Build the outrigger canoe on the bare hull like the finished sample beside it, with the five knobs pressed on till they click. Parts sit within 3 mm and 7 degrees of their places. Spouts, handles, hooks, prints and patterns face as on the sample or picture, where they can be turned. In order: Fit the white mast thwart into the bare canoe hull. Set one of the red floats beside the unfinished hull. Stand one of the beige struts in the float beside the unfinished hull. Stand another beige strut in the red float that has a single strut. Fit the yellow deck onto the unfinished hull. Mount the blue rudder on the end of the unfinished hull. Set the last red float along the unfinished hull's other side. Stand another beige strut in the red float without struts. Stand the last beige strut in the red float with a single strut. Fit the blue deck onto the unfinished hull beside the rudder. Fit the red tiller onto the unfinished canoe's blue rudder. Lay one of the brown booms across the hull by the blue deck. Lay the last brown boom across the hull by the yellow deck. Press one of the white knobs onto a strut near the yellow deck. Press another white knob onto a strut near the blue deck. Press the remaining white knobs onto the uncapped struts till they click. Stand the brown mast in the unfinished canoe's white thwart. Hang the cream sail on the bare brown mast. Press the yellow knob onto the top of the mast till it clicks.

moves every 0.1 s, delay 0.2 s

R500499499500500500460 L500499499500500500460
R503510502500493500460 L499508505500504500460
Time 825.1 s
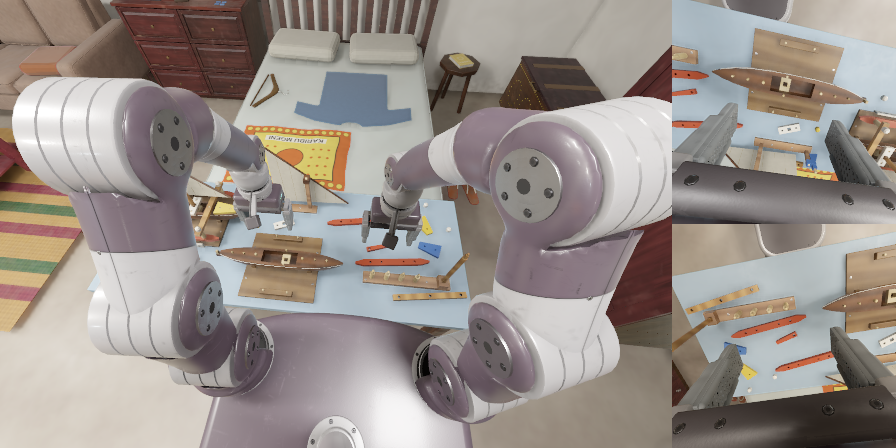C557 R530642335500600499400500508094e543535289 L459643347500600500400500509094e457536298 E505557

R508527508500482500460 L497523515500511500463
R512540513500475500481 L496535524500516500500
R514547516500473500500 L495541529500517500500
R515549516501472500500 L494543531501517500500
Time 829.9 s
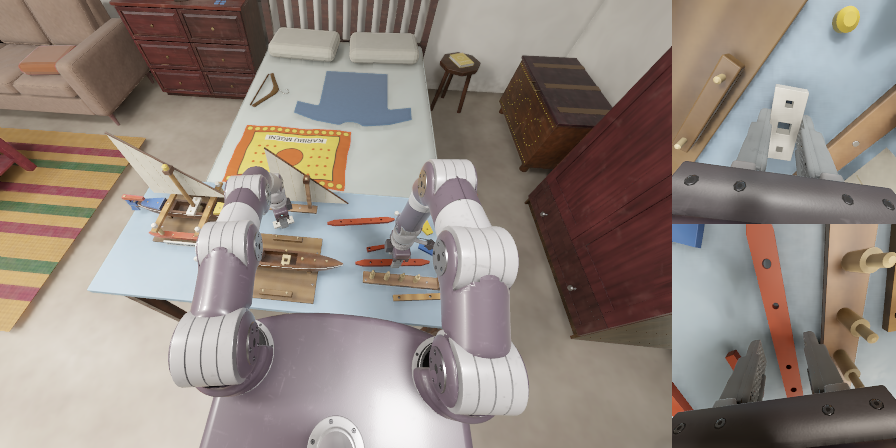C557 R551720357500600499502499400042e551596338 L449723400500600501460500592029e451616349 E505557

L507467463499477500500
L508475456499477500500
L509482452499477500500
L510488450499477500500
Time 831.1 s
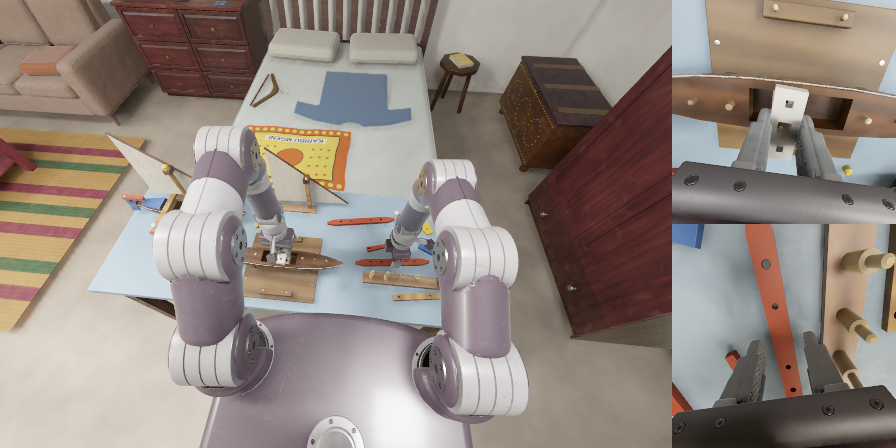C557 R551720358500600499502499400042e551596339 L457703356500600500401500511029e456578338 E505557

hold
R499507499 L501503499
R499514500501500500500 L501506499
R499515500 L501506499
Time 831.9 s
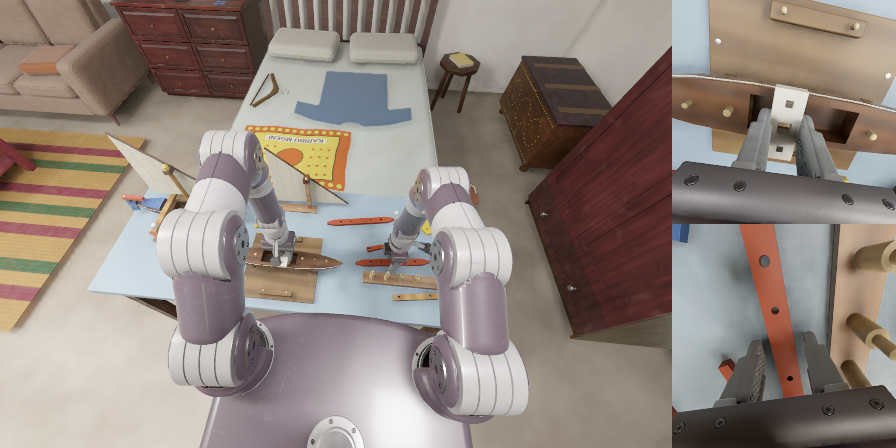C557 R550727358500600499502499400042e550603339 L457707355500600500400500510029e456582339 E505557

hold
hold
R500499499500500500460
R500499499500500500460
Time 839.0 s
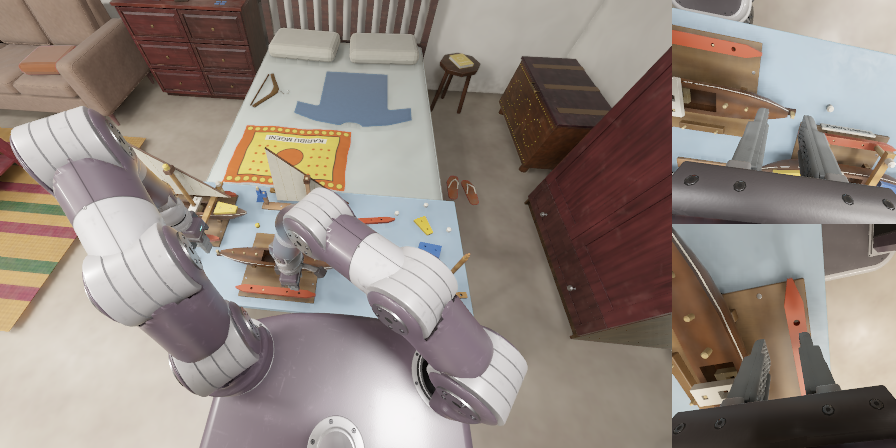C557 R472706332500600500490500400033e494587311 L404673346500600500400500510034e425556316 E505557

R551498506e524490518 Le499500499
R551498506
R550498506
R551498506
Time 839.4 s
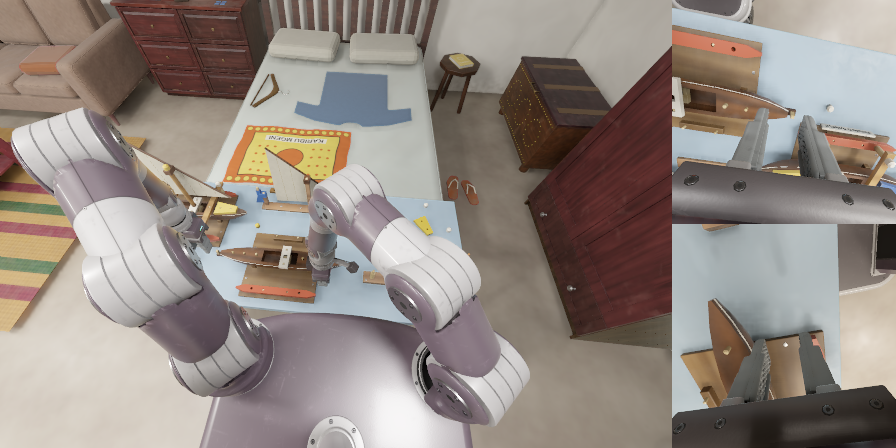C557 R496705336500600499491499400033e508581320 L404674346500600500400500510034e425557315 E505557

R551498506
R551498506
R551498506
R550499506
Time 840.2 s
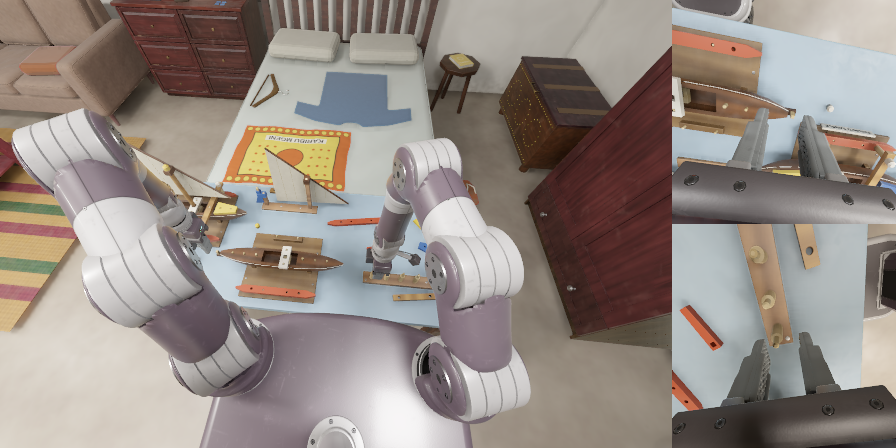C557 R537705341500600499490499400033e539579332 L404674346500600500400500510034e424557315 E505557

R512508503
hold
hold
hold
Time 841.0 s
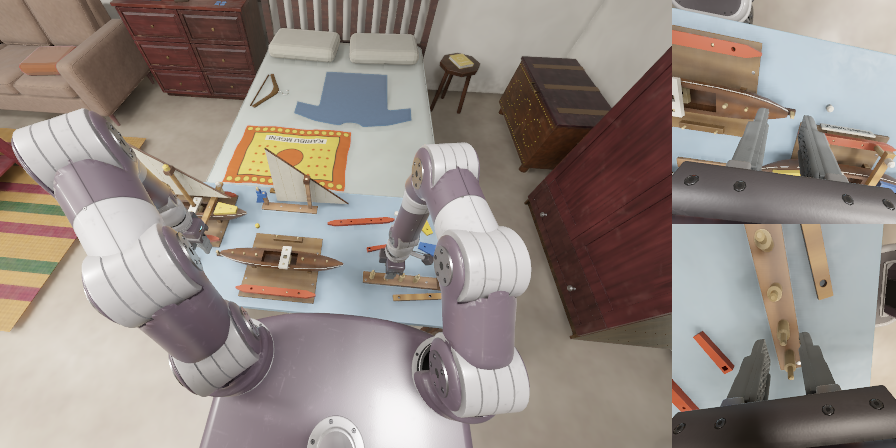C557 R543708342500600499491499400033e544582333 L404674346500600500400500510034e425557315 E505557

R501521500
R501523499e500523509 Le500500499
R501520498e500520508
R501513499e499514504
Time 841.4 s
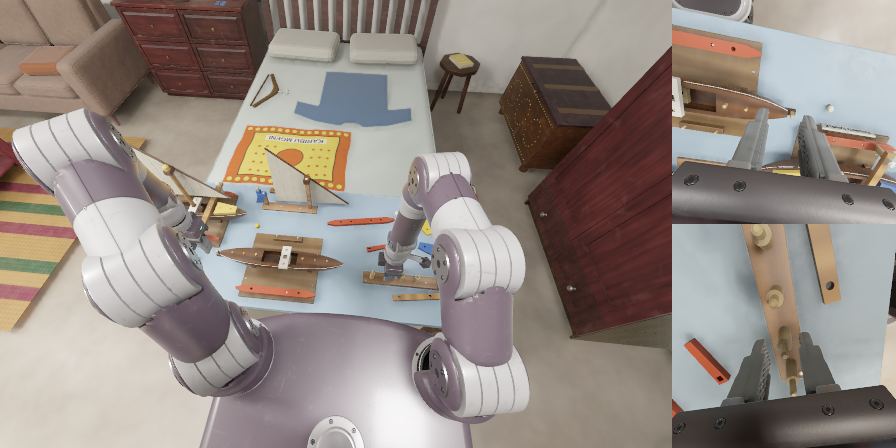C557 R543716343500600499491499400033e544588335 L404674346500600500400500510034e425557315 E505557

R500507499501499500500
R500503499 L501498498
hold
R501500500
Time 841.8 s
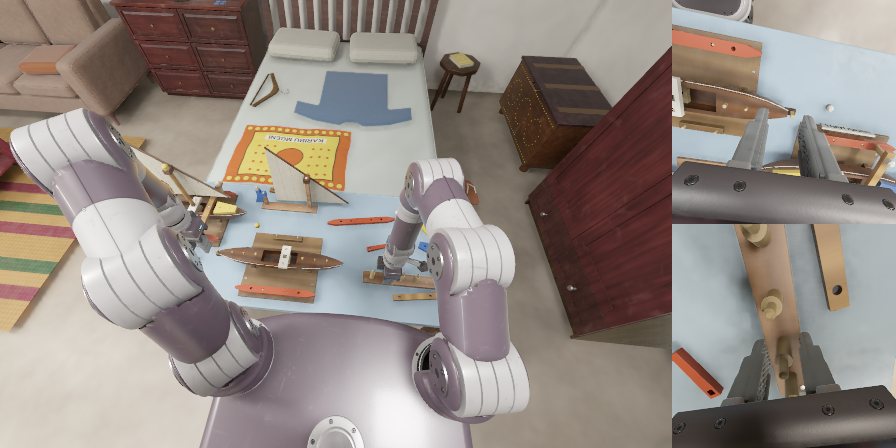C557 R543721342500600499491499400033e544594337 L404673346500600500400500510034e425556315 E505557

R501500500500500500467
hold
hold
hold
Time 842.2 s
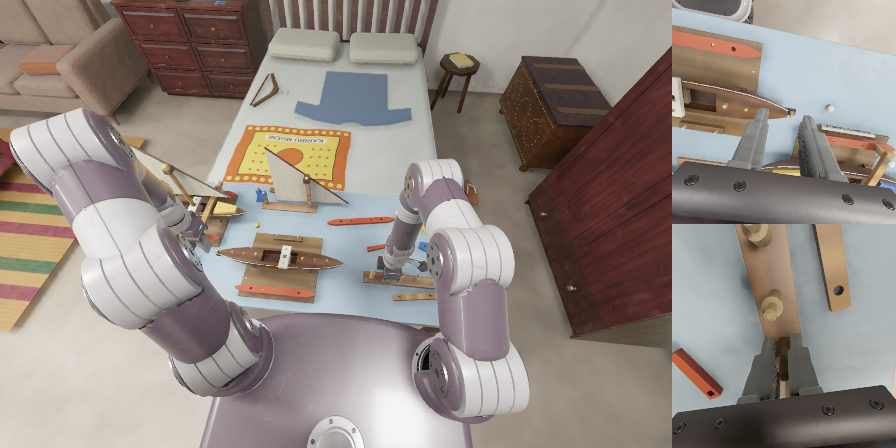C557 R543721343500600499491499400015e544594337 L404673346500600500400500510034e425556315 E505557

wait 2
R501490499 L517503499
R502479500 L535507499
R508473503e508476490 L544509499e519498513
R516471508e514475487 L549509498e521499515
R527476517 L551510498
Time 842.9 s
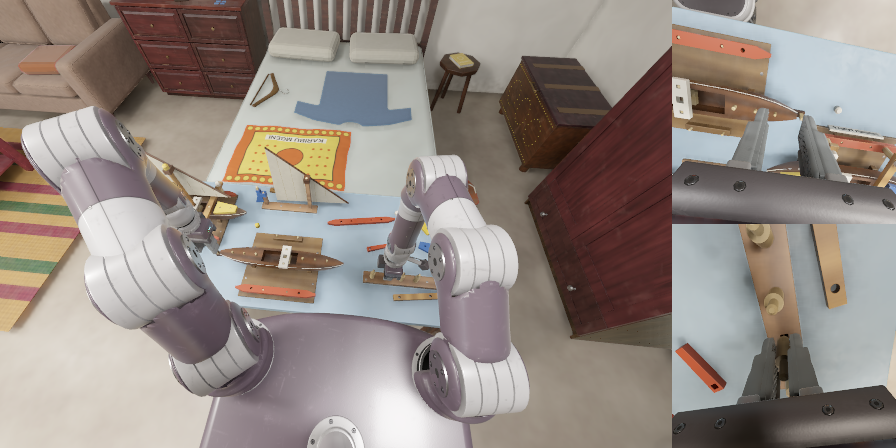C557 R544717343500600500491500400015e545590336 L411674346500600500400500510034e429556316 E505557

R536483524 L551511499
R542490527 L551511499
R543496526 L550510499
R539498524 L550510498
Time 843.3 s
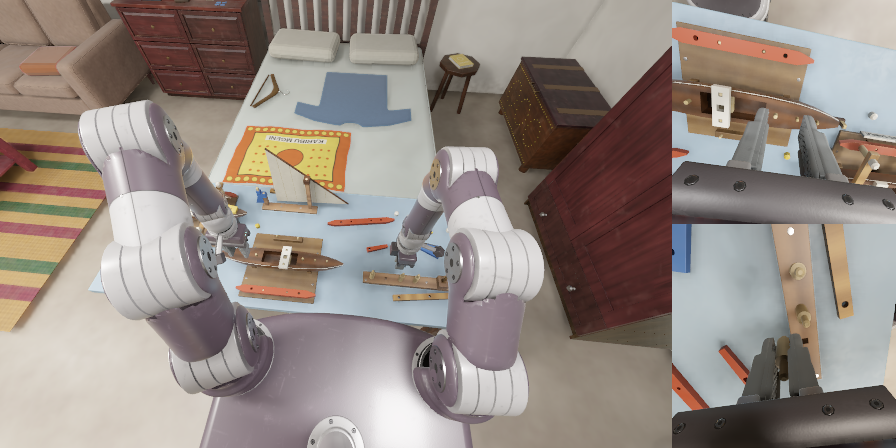C557 R554708350499600499491499400015e554583333 L433681346499600500400499510034e440558322 E505557

R534499522 L550511498
R526499517 L550511498
R518499511 L550511499
R510499505 L550510499
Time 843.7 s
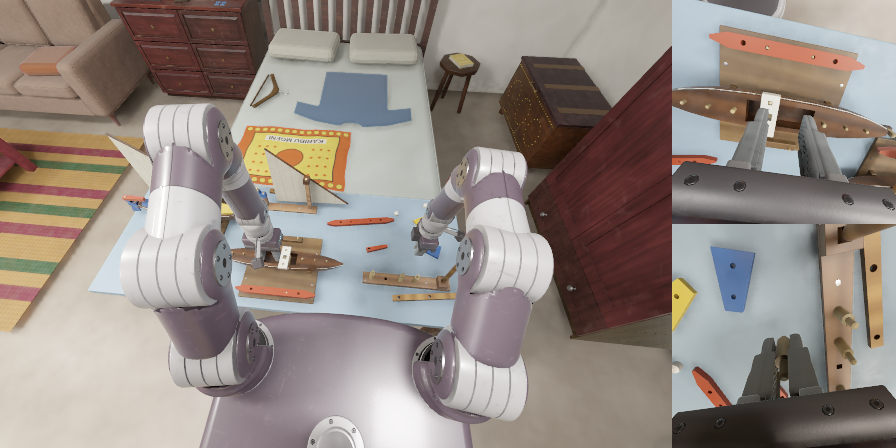C557 R571707361499600499491499400015e565586334 L454686345499600500400499510034e454561326 E505557

L550510499
L550511499
L550511498
L550511499
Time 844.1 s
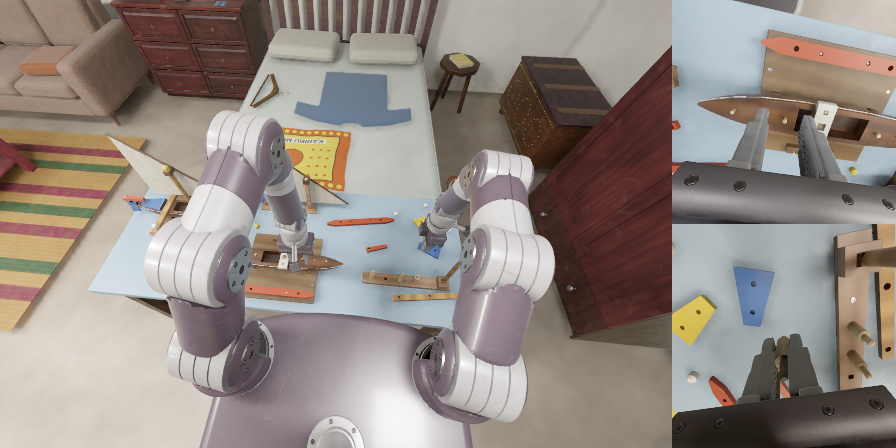C557 R576707364500600499492499400015e568587334 L479691345499600500400499510034e475567328 E505557

L550511499
L550511498
L550511499
L549511499
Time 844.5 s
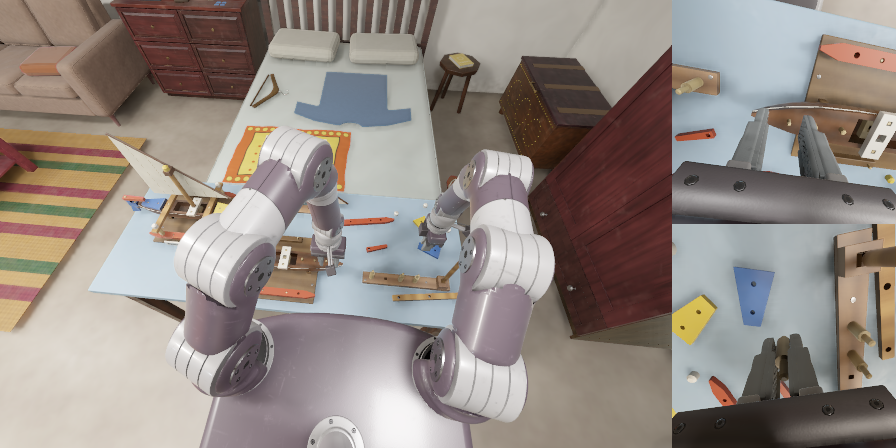C557 R576707364500600499491499400015e568587334 L501697344499600500400499510034e491574325 E505557

L548512499
L543514499
L536514499
L525514499
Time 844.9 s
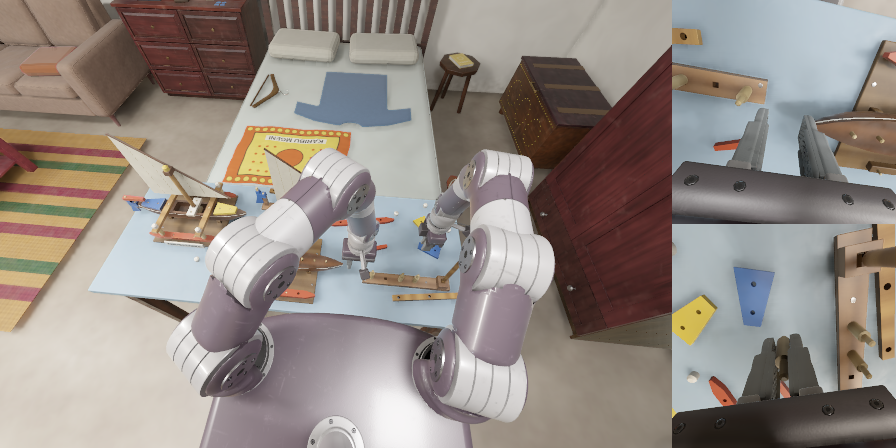C557 R576707364500600499491499400015e568587334 L522702344499600500400499510034e503582322 E505557

L514513500
L506508500
hold
hold
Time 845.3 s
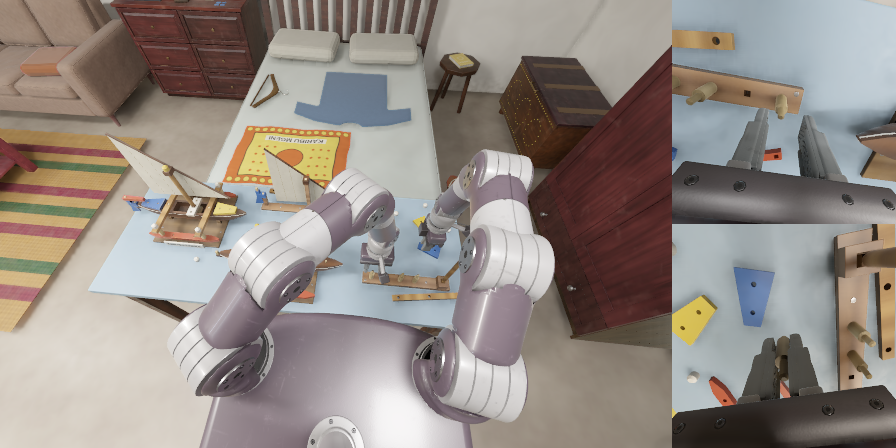C557 R575707364500600499491499400015e567587334 L531708344500600500400500510034e507589322 E505557

R499499499
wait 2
R498499500
R497498500 L498499499
hold
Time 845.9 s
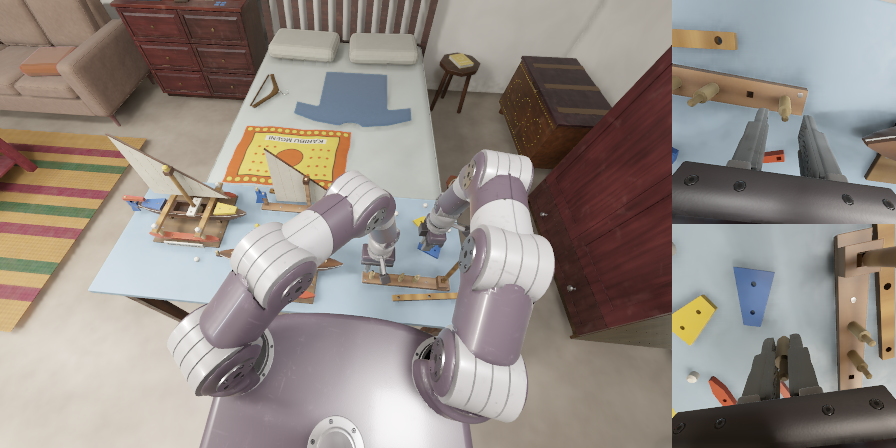C557 R575707364500600499491499400015e567587334 L532709344500600500400500510034e507589322 E505557

hold
hold
L499507500
L499516500
L498522499
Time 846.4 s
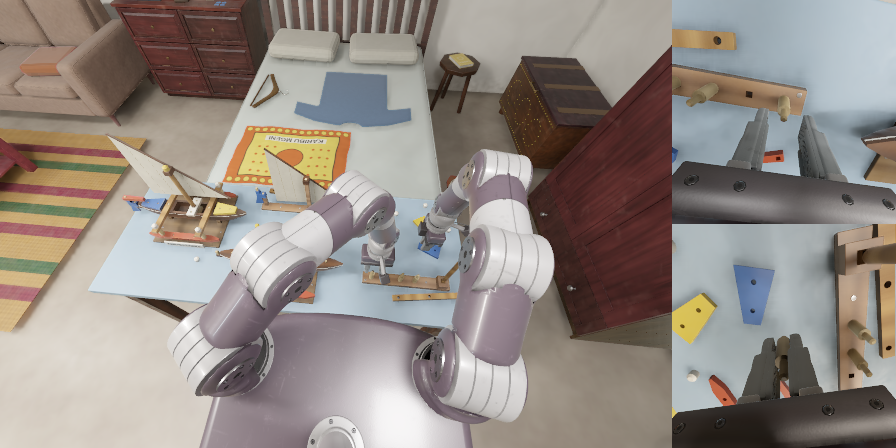C557 R575706365500600499491499400015e567587334 L531709344500600500400500510034e508590322 E505557

L499524499
R499499499 L499519499
L499513499
L499507499
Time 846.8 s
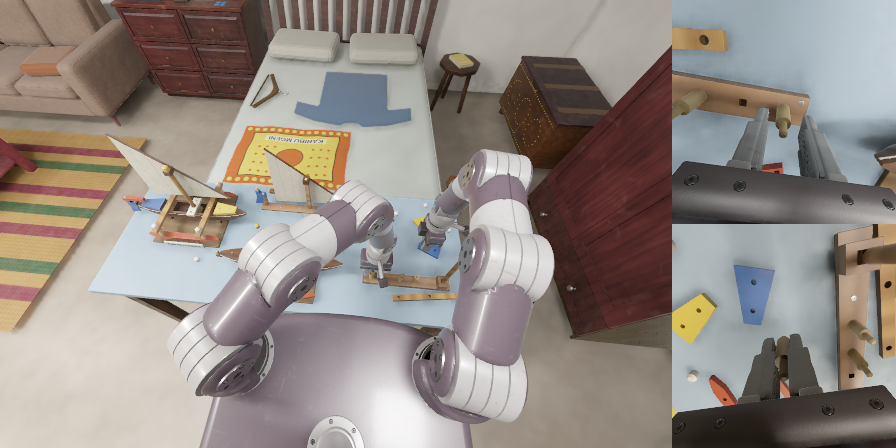C557 R575707365500600499491499400015e567587334 L531719344500600500400500510034e509599323 E505557

L500503499
L499501499
hold
L499499499501500500466
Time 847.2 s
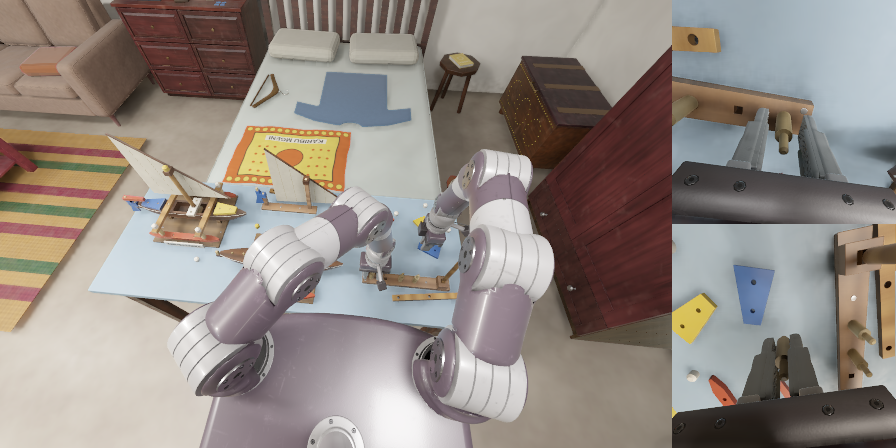C557 R575707365500600499491499400015e567587334 L531722344500600500400500510034e509601324 E505557

hold
hold
hold
L499499500
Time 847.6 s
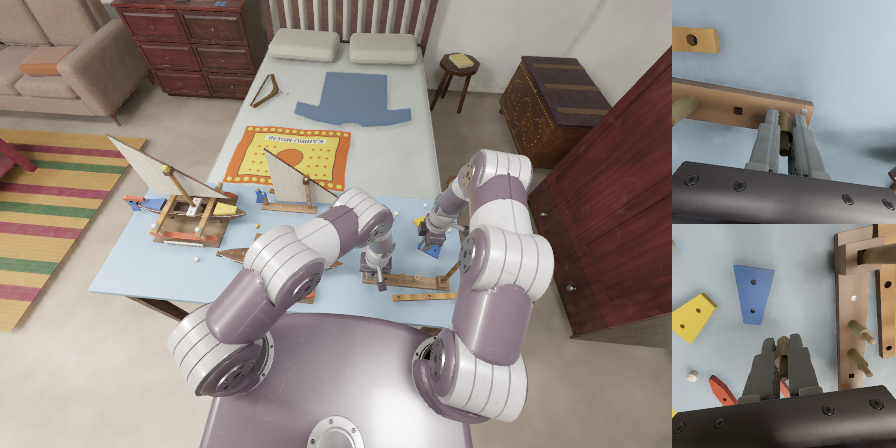C557 R575707365500600499491499400015e567587334 L531722344500600501400500510015e509601323 E505557

hold
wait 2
L499490499
L498479499
L491472498
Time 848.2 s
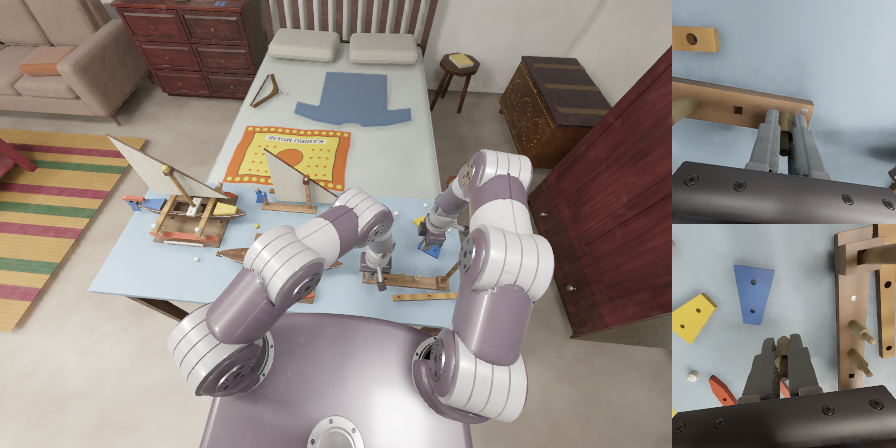C557 R575707365500600499491499400015e567587334 L531722344500600501400500510015e509600323 E505557

R497499498 L481470497
R485499494 L468474495
R470498490 L456480494
R458498485 L450486494
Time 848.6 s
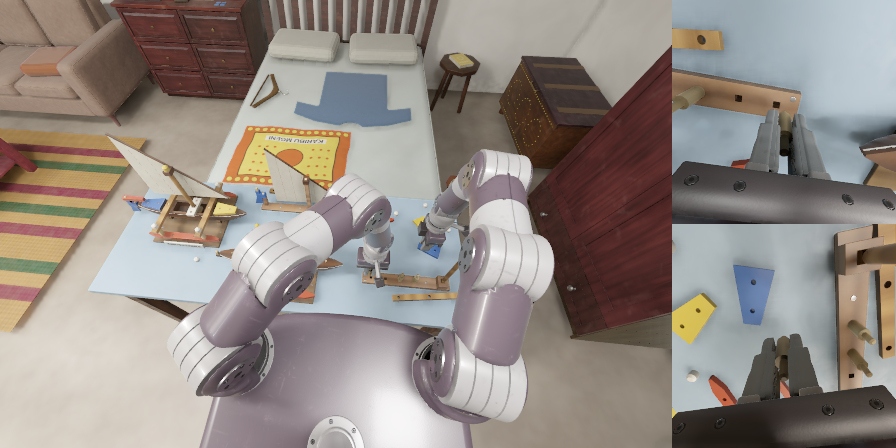C557 R574707364500600499491499400015e565586334 L526710343501600501400501510015e504587323 E505557

R452499482 L448492493
R450499481 L448495492
R449499482 L448496493
R449499482 L447496493
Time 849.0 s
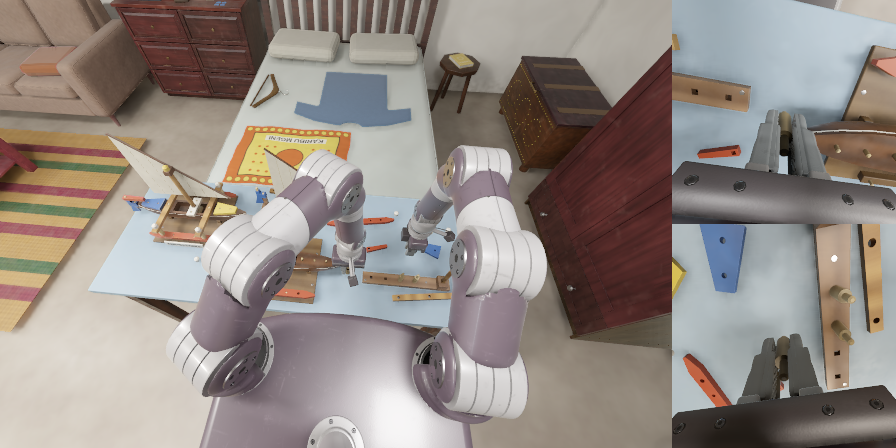C557 R559706359501600500491500400015e556584334 L507705341501600501400501510015e495580326 E505557

R449499481 L448496493
R449499481 L448496493
R449499481 L448496494
R449499481 L448495494
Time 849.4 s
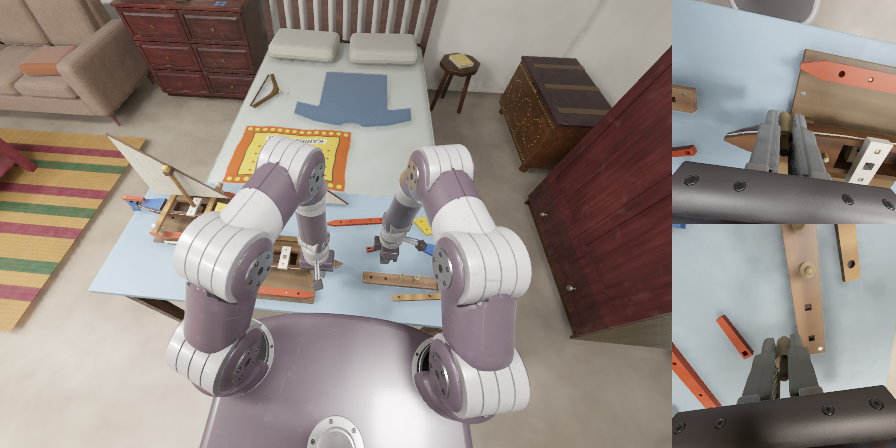C557 R534706350501600500491500400015e535582331 L482703338501600501400501510015e475576329 E505557

R450499482 L449495494
R450499482 L449496494499500501500
R450499482 L449496495
R450499482 L448499495
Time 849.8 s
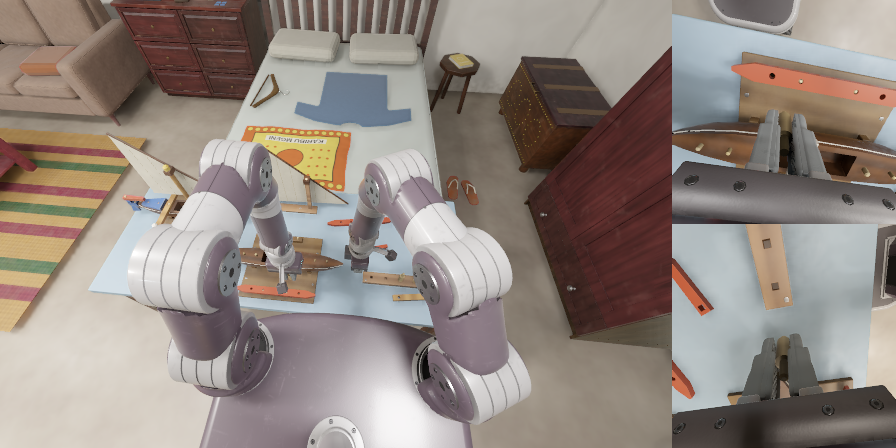C557 R512706342501600500491500400015e518582325 L459702336501600501400501510015e455575327 E505557

R450500482 L450503494
R450500481 L457510494e464512494
R451501482 L466516496
R456503484 L479518498
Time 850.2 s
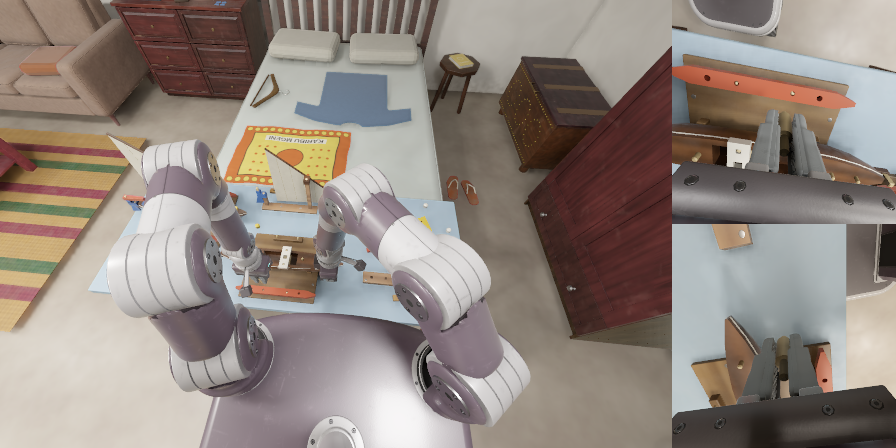C557 R491706335501600500491500400015e503583316 L438703333501600501400501510015e437577325 E505557

R461505486 L490517500
R473509490 L497510500
R484511493 Le494502509
R493507496 Le494499510
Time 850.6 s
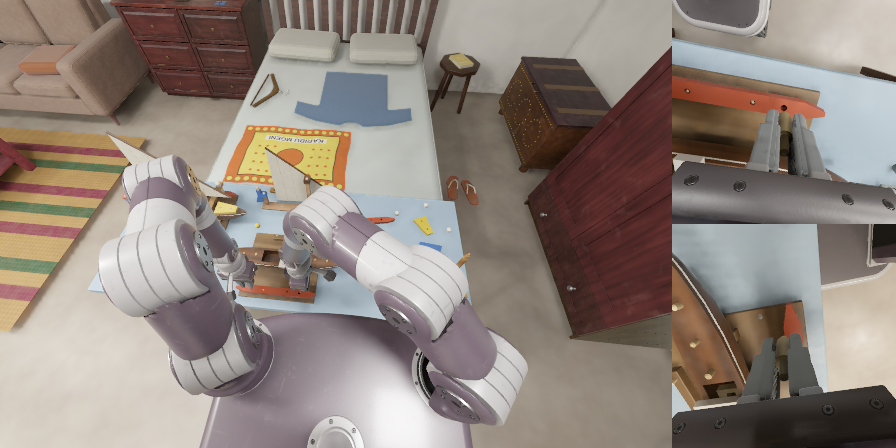C557 R473708328501600500491500400015e494588310 L430710333500600500400500510015e433584324 E505557

Le494499511
Le494499511
Le494499511
Le494499511
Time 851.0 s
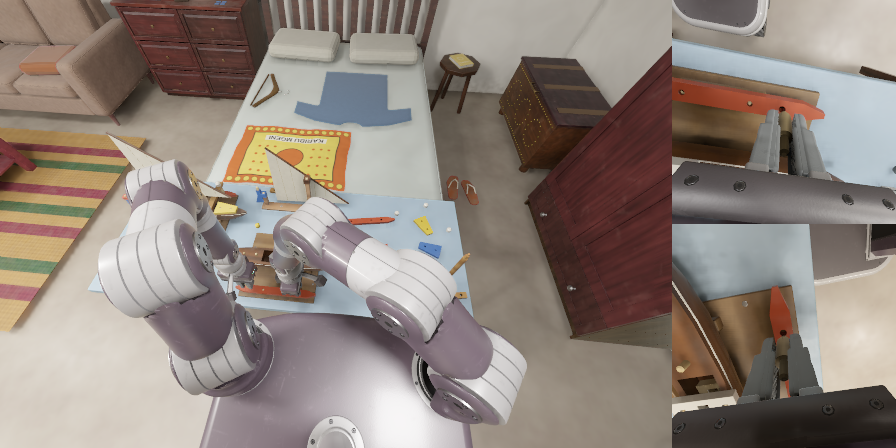C557 R469710327501600500491500400015e493590309 L429710333500600500400500510015e433584323 E505557

Le494499511
L502499498
R502499499 L503499498
Le495499511
Le494499512
Le493499512
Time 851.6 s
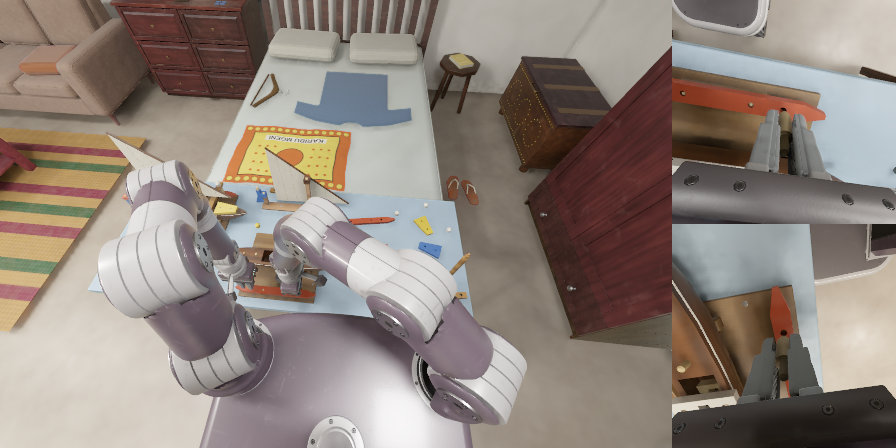C557 R470710327501600500491500400015e493590309 L430710332500600500400500510015e434584323 E505557

Le494499512
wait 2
R502503499 L501503500
R502507499 L501506500
R501507499 L501506499
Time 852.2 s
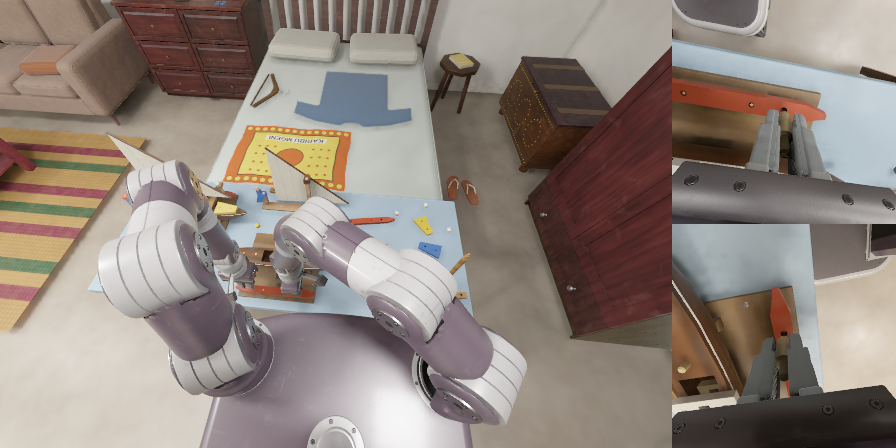C557 R470710327501600500491500400015e493590309 L430710332500600500400500510015e434584323 E505557

R501505499 L501505499
R501507499 L501507499
R501510499 L500509499
R501512499 L501511498
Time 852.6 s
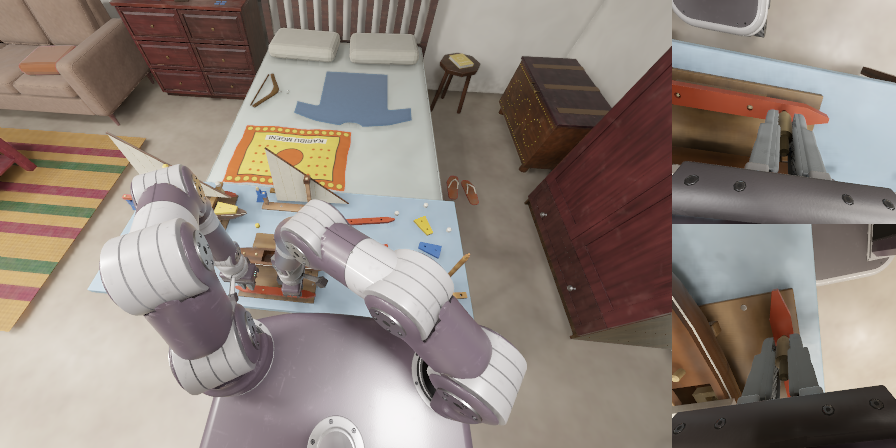C557 R470714327501600499491500400015e492593310 L430714333500600500400500510015e434588324 E505557

R501512499 L501511499
R501510499 L500509499
hold
hold
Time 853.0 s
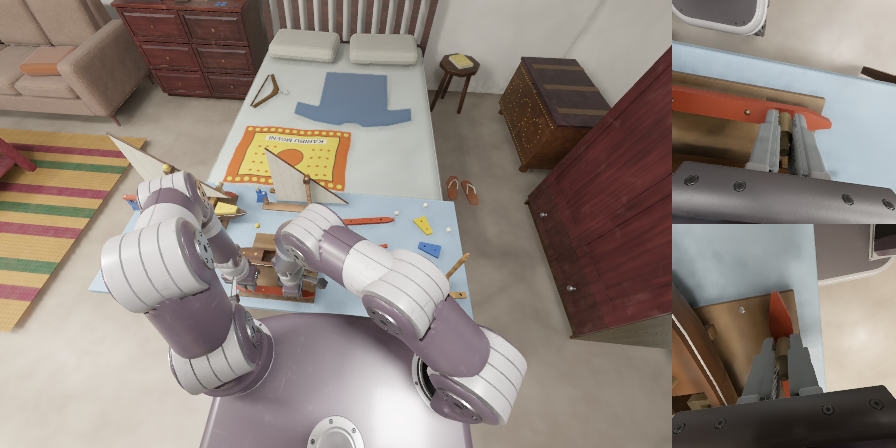C557 R469716329500600500491500400015e491596312 L429716334500600501400500510015e432590325 E505557

R501505499 L500505499
R501501499500500500513 L500501499500500500513
R501500499 L500500499
hold
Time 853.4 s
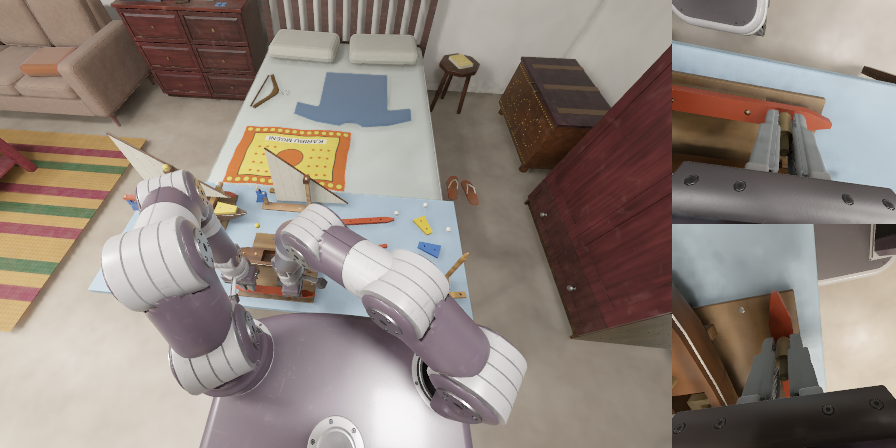C557 R469716328501600500491500400015e491595311 L429716333500600501400500510015e432590325 E505557

hold
R502496499 L502496499
R501486499 L502486499
R501475500 L501475500
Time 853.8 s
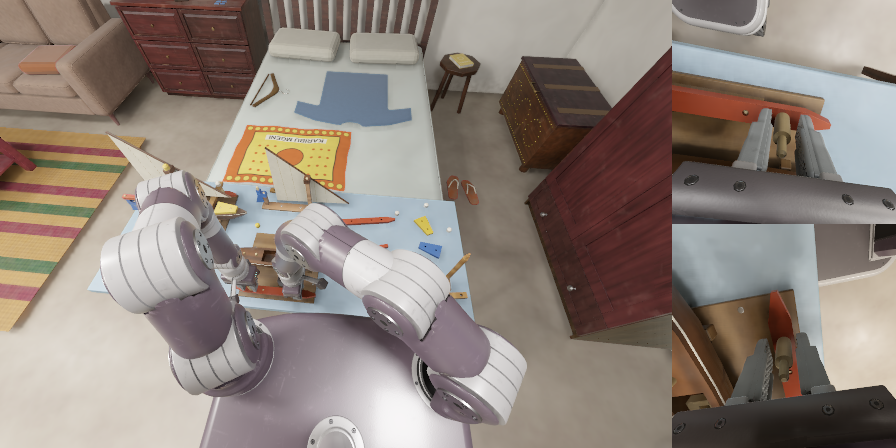C557 R470716327501600500491500400028e492595310 L430716333500600501400500510028e434589323 E505557

R504469501500499500500 L501469502
R509468504500498500500 L503468506
R518477511499497500500 L507472515
R526486518499496500500 L511477524
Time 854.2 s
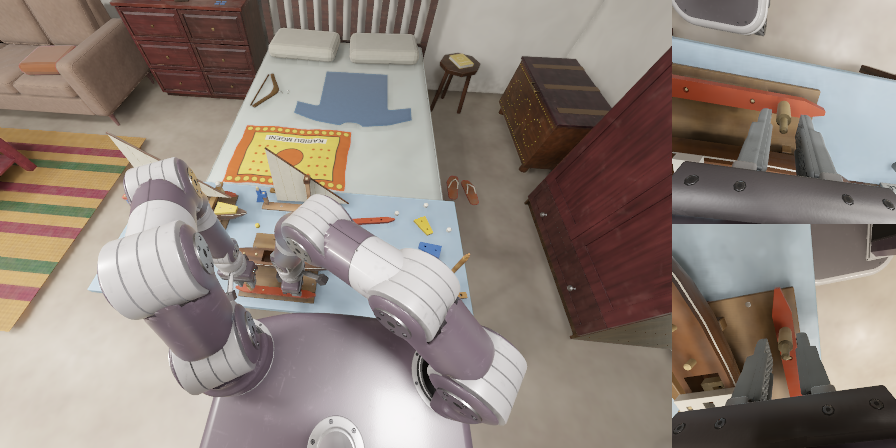C557 R471707328500600500492500400028e494587309 L430707333500600501400500510028e434580323 E505557

R527491519500497499540 L512482526499499500506
R522496515500498499540 L510489521
R517500510500498500540 L507494516
R514501508501498500533 L506497513
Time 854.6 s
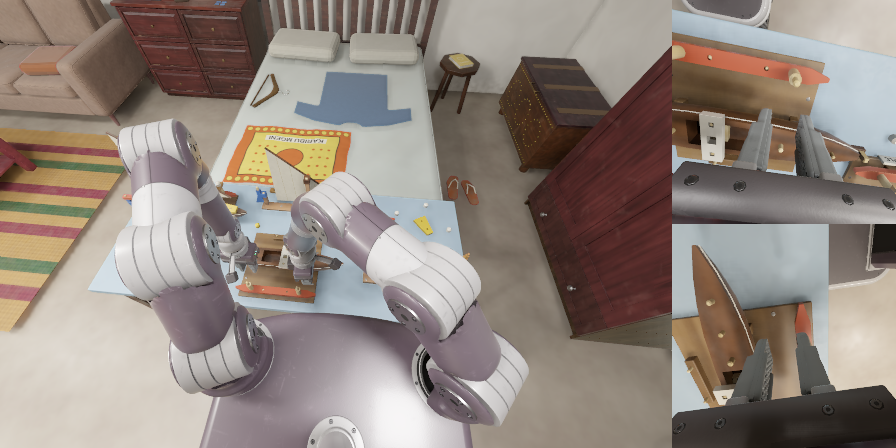C557 R481699335500600499497499400045e503579314 L434696343499600500400499509034e437569334 E505557

R514501508 L506497512
R515501509500499500500 L507497513
R516501510500498500500 L508496516
R526503518500497499500 L513495527
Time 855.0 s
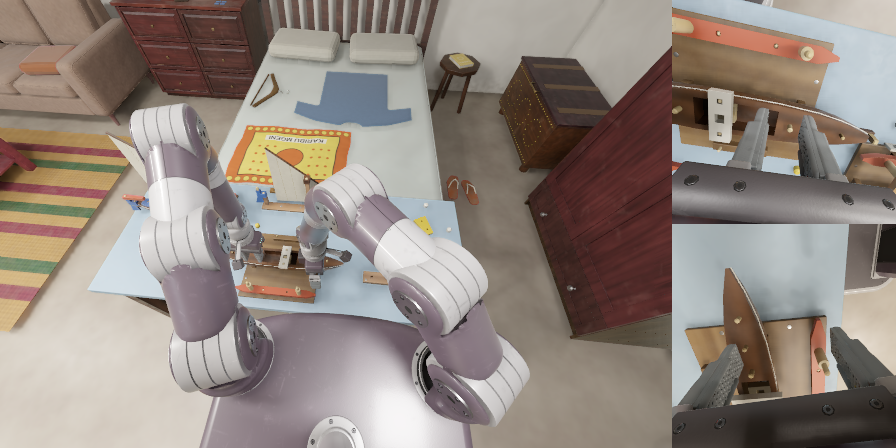C557 R487700340500600499499499400094e507580318 L437694350499600500400499509034e440568338 E505557

R537506526500496499500 L517494540
R543508530500496500500 L518494543
R544508531501496500500 L516494538
R544507531501496500500 L512495529
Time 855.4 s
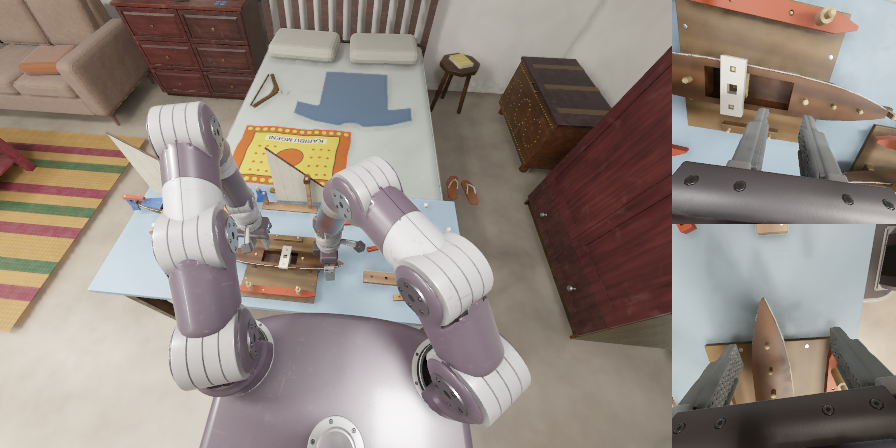C557 R500702349500600498505498400094e517582326 L442692364500600500400500509034e447570340 E505557

R544507530501496500500 L508496520
R546507527501495499500 L504497510
R548507524501495499500 L502499502
R549507520501496500500 L501499500501499500500
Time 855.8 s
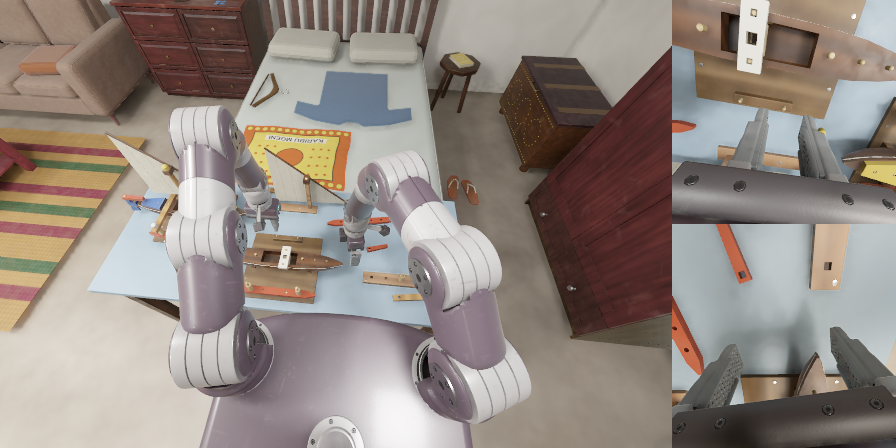C557 R519706362500600498511498401094e530587333 L447691376500600500400500509034e449572342 E505557

R551508516501496500500
R553508511501496499500 L500499498500500500500
R554508505501496499500
R554507501500495499500
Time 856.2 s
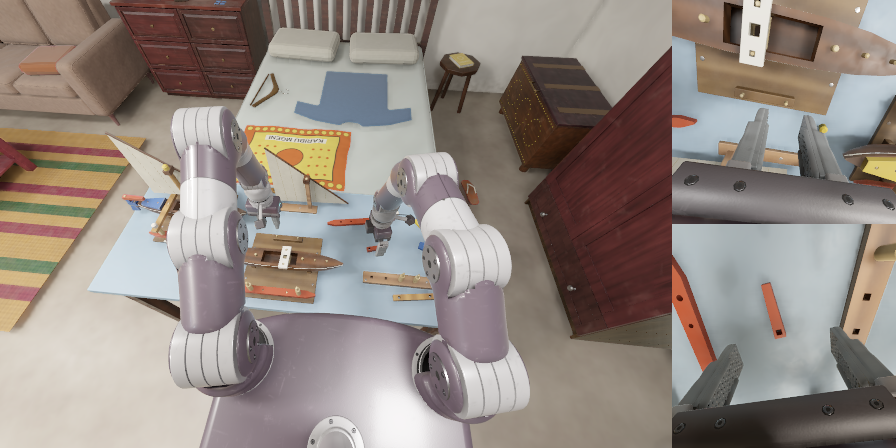C557 R537709370499600499517499402094e542591337 L447691376500600501400500508034e449572342 E505557

R553507497500495499500
R553507496501496499500
R554507495501496499500
R554507495500495500500
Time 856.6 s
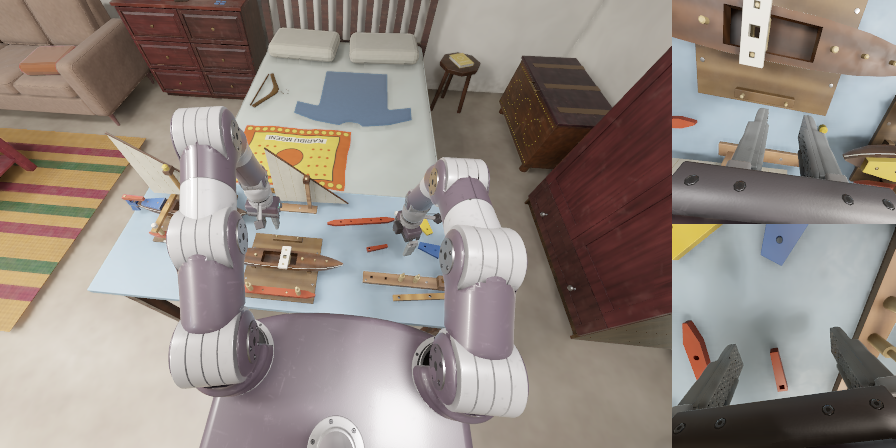C557 R563713371499600499525499403094e561596337 L447691376500600500400500508034e449572342 E505557

R553507494500495500500
R554507495501496499500
R553507496501496499500
R549507495500495499500
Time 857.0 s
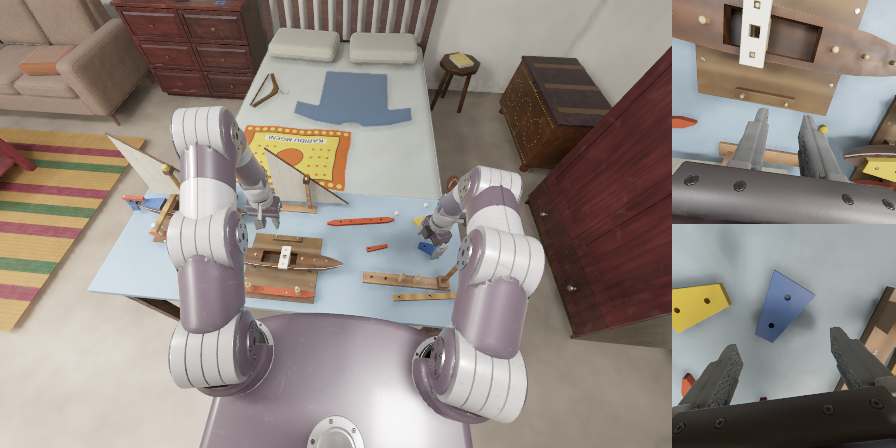C557 R587717370499600499532499405094e577601334 L447691376500600500400500508034e449572342 E505557

R544506496500495499500
R534504497500496499500
R524502498501496499500
R513500499
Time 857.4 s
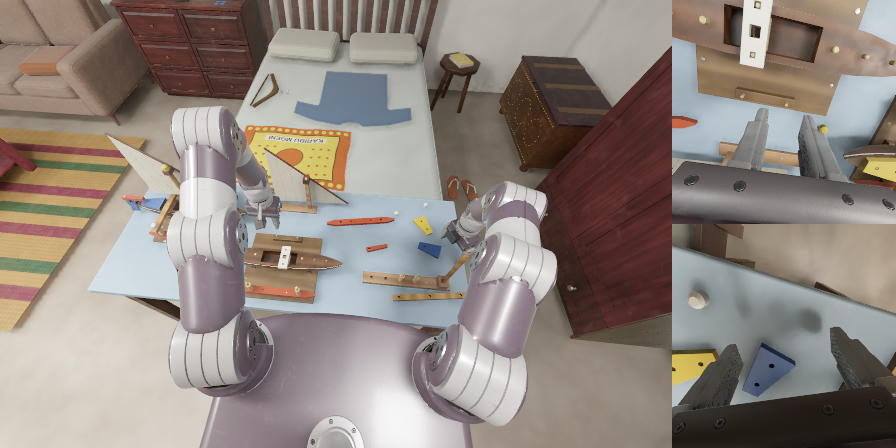C557 R607720368499600499538500408094e588608331 L446691376500600500400500508034e448572342 E505557

R504500499500499499500
R500499499
hold
hold
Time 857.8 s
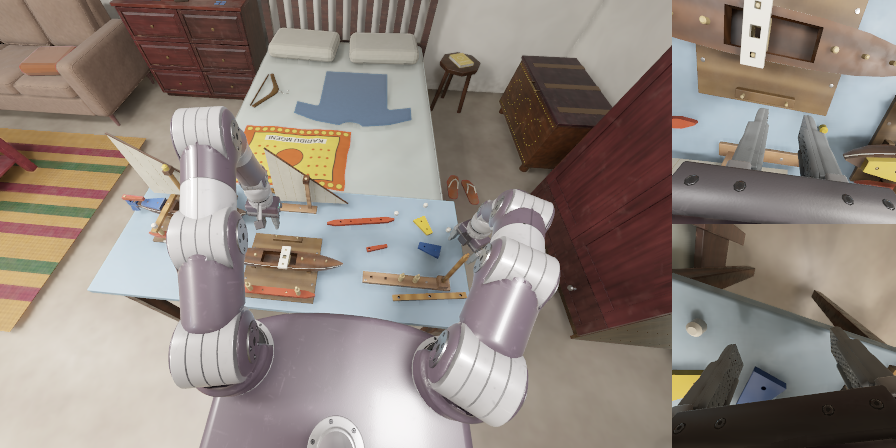C557 R612721368499600499542500409094e590610330 L446691376500600500400500508034e449572342 E505557

hold
R499499499
R498499499 L499499500
hold
L499500499
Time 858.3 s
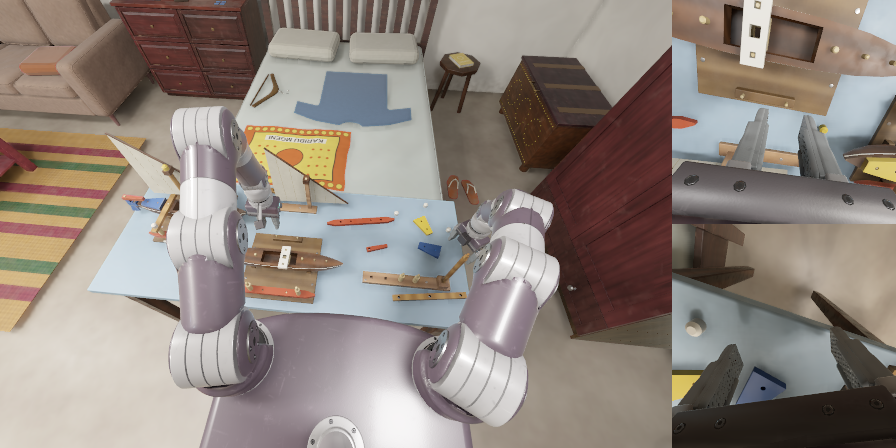C557 R612721368499600499541499409094e589610330 L446691376500600500400500508034e449572342 E505557

hold
hold
B502502500
B509510499
